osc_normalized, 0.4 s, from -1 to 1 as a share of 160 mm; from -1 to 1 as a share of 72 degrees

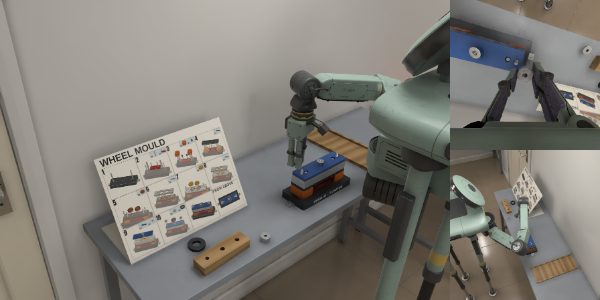R 527 9 165, 0 0 -100, -26 97 0, 28. Base. Camera -223 896 865, 67 -54 -50, -62 -78 0

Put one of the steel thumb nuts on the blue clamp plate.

[-0.017, -0.114, -0.077, -0.005, 0.001, 0.250, 0.67, 0.000, 0.000, 0.000]
